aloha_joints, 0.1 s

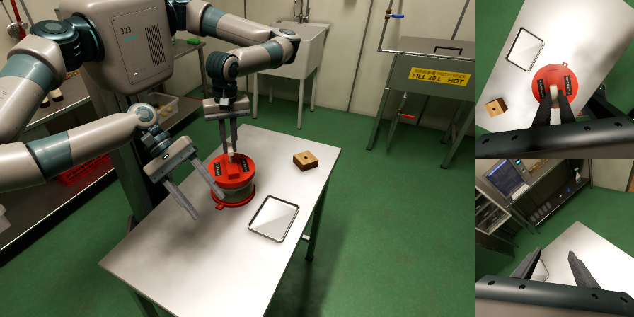R joints 67 59 -89 139 -160 84 132, 580 -279 200, 74 -5 -67, -51 -69 -51, 70. L joints 77 11 -84 109 -101 98 50, 484 -49 193, 0 0 -100, -72 -69 0, 17. Torso joints 789. Camera 919 -607 700, -46 64 -62, 83 56 -5
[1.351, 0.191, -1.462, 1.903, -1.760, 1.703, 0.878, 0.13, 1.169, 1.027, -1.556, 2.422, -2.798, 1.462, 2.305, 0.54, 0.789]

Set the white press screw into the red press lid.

[1.375, 0.191, -1.498, 1.906, -1.752, 1.672, 0.409, 0.07, 1.170, 1.027, -1.555, 2.421, -2.796, 1.461, 2.305, 0.54, 0.789]
